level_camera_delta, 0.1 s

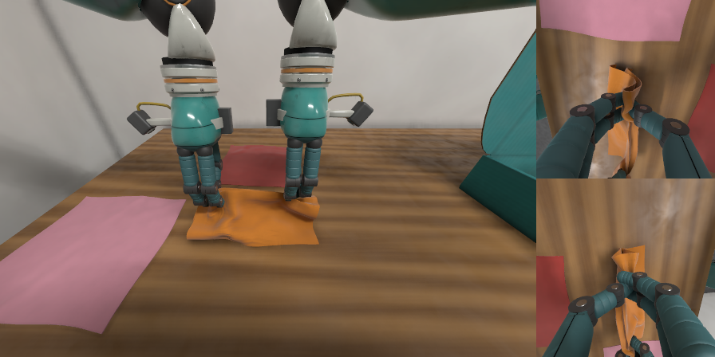R 44 178 221, 0 99 -11, 0 -11 -99, 0, tips 0 2 142, 12 -2 144, -12 4 147. L -89 187 216, 0 99 -12, -1 12 99, 0, tips 0 8 146, 12 -2 147, -12 -4 147. Base. Head 0 35. Camera 1055, 0 57 82, 100 0 0

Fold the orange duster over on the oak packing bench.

R499513514497500500500t500517489i500488493m500480489 L500511512497500500500t500475485i500520489m500520489 B500500500
